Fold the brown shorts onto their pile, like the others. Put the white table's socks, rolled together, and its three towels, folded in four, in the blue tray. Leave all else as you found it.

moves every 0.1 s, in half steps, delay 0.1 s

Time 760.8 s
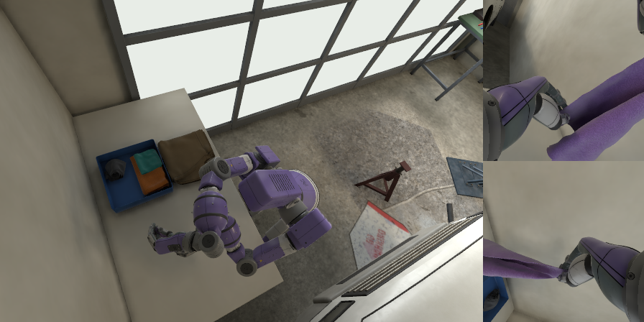C560 R459742311444547569421496439000t513543624i522549625m504549626r487547622e507733366 L473792307407529477476500597006t516461623i521441625m504440625r487441622e551820296

Lt499507503i501496502m500499501r500499500
L500500500t499504502i500498501m500498501r500501500
Lt500494498i500504499m500501500r500502500
Lt502481492i499511496m500506498
Lt502481492i499511496m500506498
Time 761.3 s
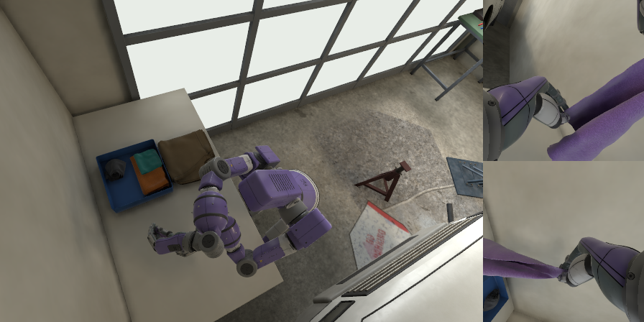C560 R459742311444547569421496439000t513543624i522549625m504549626r487547622e507733366 L473792307407529477476500597000t515457622i521443624m504443624r487445622e551819295

Lt502482492i499511496m500505498r500501500e496492494
hold
L500500500i500512495r500501500
Lm501505498
Lt503482491
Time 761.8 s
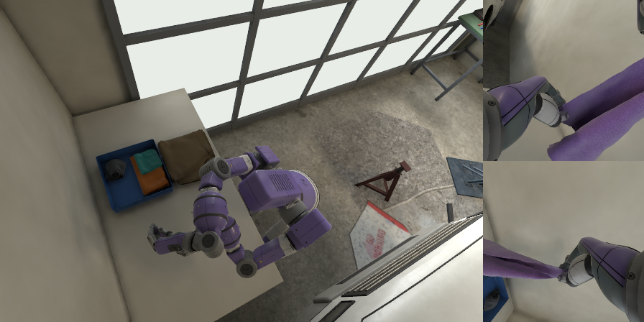C560 R459742311444547569421496439000t513543624i522549625m504549626r487547622e508734366 L473792307407529477476500597000t515456622i520442624m504445624r487446622e551818294

hold
hold
hold
hold
hold
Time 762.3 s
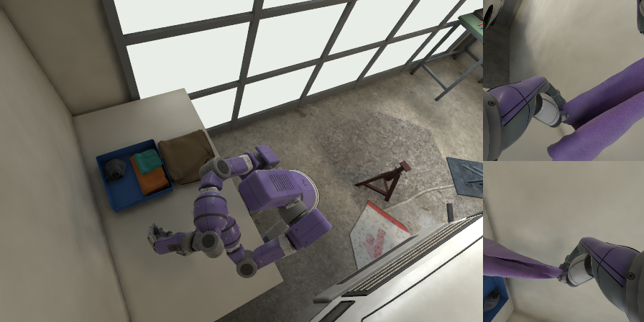C560 R459742311444547569421496439000t513543624i522549625m504549626r487547622e508734366 L473792307407529477476500597000t515455622i521442624m505445624r487446622e551818294

hold
hold
hold
hold
hold
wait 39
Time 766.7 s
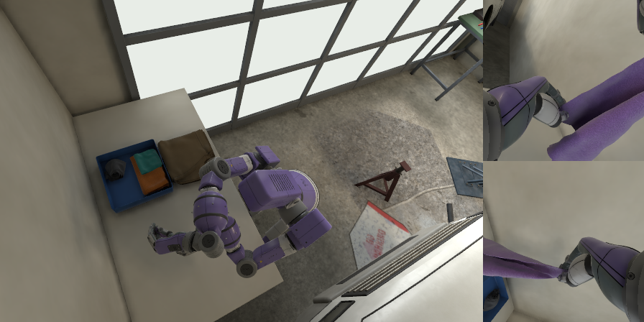C560 R459742311444547569421496439000t513543624i522549625m504549626r487547622e508734366 L473792307407529477476500597000t515455622i521442624m504445624r487446622e551818294

hold
hold
hold
hold
hold
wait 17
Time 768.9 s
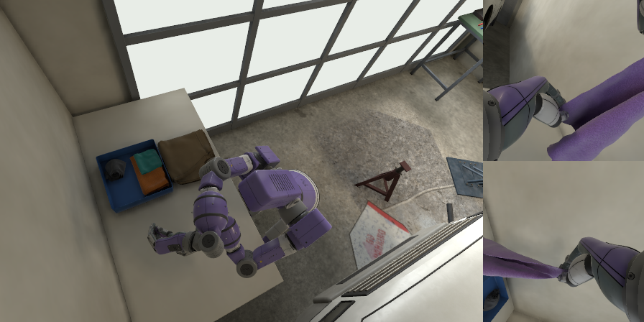C560 R459742311444547569421496439000t513543624i522549625m504549626r487547622e508734366 L473792307407529477476500597000t515455622i521442624m505445624r487446622e551818294

hold
hold
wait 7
R500502500498498499500 L504500493498506499500
R499506502495496497500 L507498486497512496500
R496510503490496497500e490494520 L512498479496520494500
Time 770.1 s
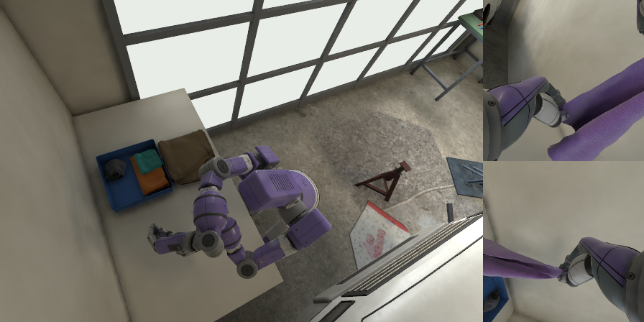C560 R459742311444548568422496438000t513543624i522549625m504549626r487547622e507734366 L474792306407530479478501598000t515455622i521442624m505445624r487446622e551818294

R496512504488494496500 L514498476496526494500
R495510506488494496500 L515498474496526494500
R496512504488494496500 L515498474497526492500e539502448
R496514504487494496500 L514498476495526491500
R497514505487494496500 L514496476495526493500
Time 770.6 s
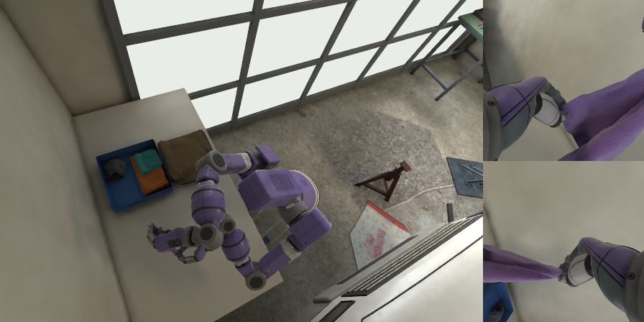C560 R458746312442556559425491435000t513543624i522549625m504549626r487547622e504733372 L477791301406535499500504600000t515455622i521442624m505445624r487446622e560820282

R496514507487494496500 L514496476496528494500
R496512507488494496500 L513494478496528494500
R497512505488494496500 L512494479495526493500
R497514505488494496500 L512496481495526493500
R497514505487494496500 L512496481497526492500e539486461
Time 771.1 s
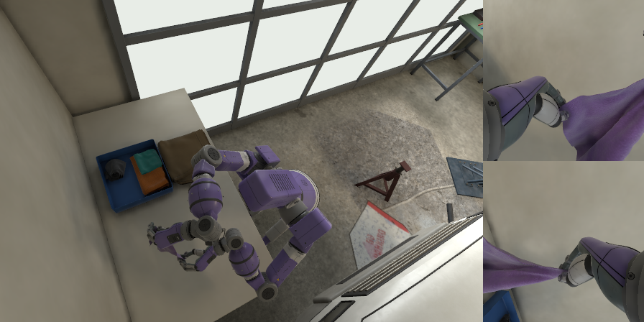C560 R458750313441564549428486432000t513542624i522549625m504549626r487547622e499735379 L481791296411541519525508597000t515455622i521442624m505445624r487446622e571820271

R497514505487494496500 L511496483497526492500t502483492e539484461
R496516507487494496500 L511494483495528493500
R496516507488494496500 L510494485495526493500
R497516505489494495500 L509492487493522492500
R497516505487492494500 L507492490491516491500
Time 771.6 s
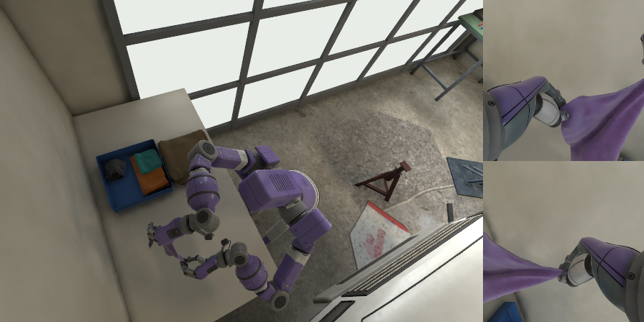C560 R457754314441571538431481430000t513542624i522549625m504548626r487547622e495738386 L484790293421549537547509588000t515455622i521442624m505445624r487446622e581817262

R497516505487490494500 L508492493485508486500
R498516508487490494500 L510490498481502484500
R500516509486488493500 L512488499477498484500
R500516509487488494500 L513490500477498484500
R500518509487488494500e480530531 L515486501477496484500
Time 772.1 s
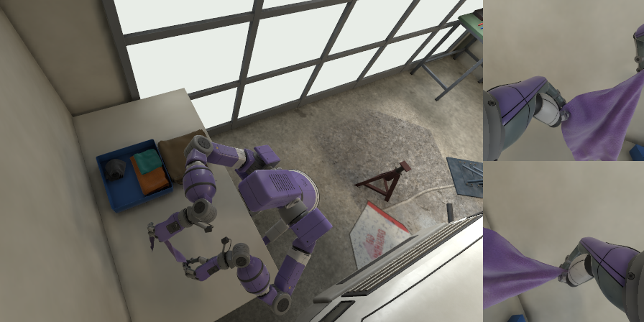C560 R457758315442578524437476426000t513542624i522549625m504549626r487547622e490742394 L487788291429563532552517584000t515455622i521442624m505445624r487446622e580809258

R501518507487490494500e479536530 L514486503477496484500
R500518509487490491500e482532531 L516484504477498484500
R502518510486488493500e487526536 L518486504477498484500
R502520510487488494500e489524539 L520484505477496484500
R504518511487488494500 L518482509477496484500
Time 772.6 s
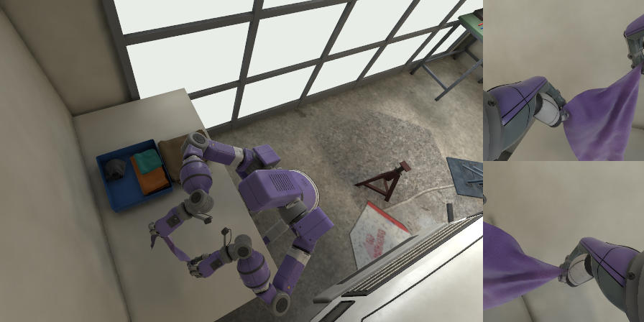C560 R457763317445583509443471423000t513542624i522549625m504549626r487547622e486750402 L492785291439578515553526580000t515455622i521442624m505445624r487446622e576799258

R502518510488488492500 L520482510478498485500e484452501
R505518509488488492500 L520484510478498485500e489442499
R505520509487488494500 L522482511478496482500e488432501
R506522510487490494500 L522480513478496482500e489428504
R504520511487490494500 L522480515478498485500e496428504
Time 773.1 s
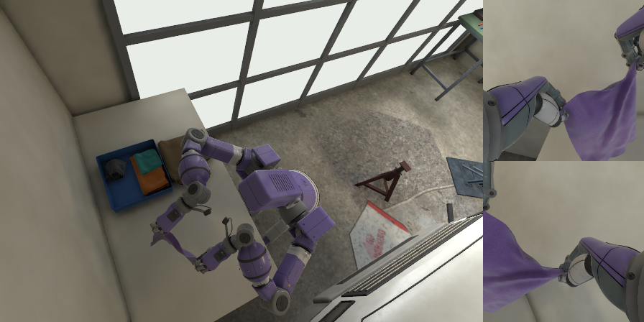C560 R458768319450586494450465421000t513542624i522549625m504549626r487547622e484756412 L497780293451587496555535576000t515455622i521442624m505445624r487446622e572785258

R505520509486488493500 L522482513478498485500e495430511
R505522512486488493500 L522480515477498484500
R505522512488488492500 L521480517478498485500e501420516
R505518509492492494500 L515484514484498488500e508420515
R504508506493494496500 L513488506488498492500e510442512
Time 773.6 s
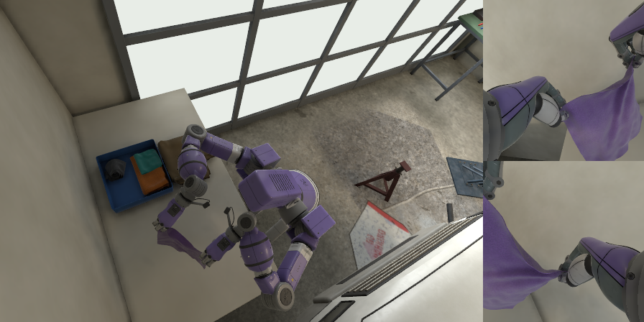C560 R460774321457588479455459421000t513542624i522549625m504549626r487547622e484764423 L504775297464590476559542569000t515455622i521442624m505445624r487446622e571762261

R502504501 L507496504e505472507
L502498501499500497500e500490504
Le499498502
hold
hold
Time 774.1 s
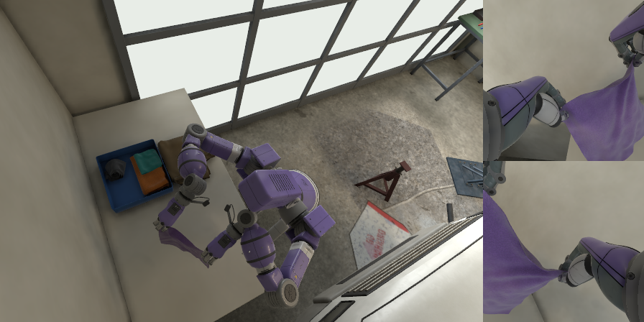C560 R460775321458588477456458421000t513542624i522549625m504549626r487547622e484765424 L505775297466590474559542568000t515455622i521442624m505445624r487446622e572759262

hold
hold
hold
hold
hold
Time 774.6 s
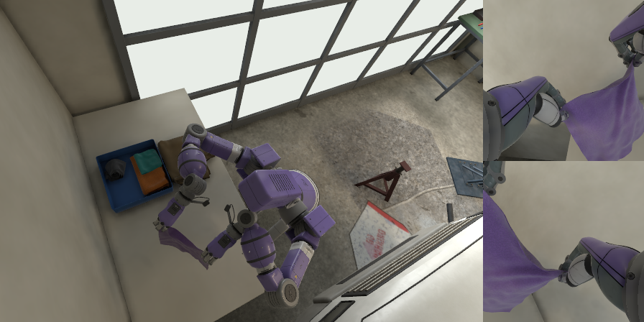C560 R460775321458588477456458421000t513542624i522549625m504549626r487547622e484765424 L505775297466590474560542568000t515455622i521442624m505445624r487446622e572759262

hold
hold
hold
hold
hold
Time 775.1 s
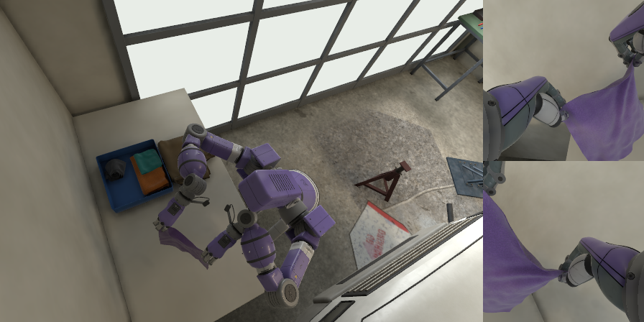C560 R460775321458588477456458421000t513542624i522549625m504549626r487547622e484765424 L505775297466590474560542568000t515455622i521442624m505445624r487446622e572759262

hold
hold
B499499501
B497497504
B494494508
B491490513
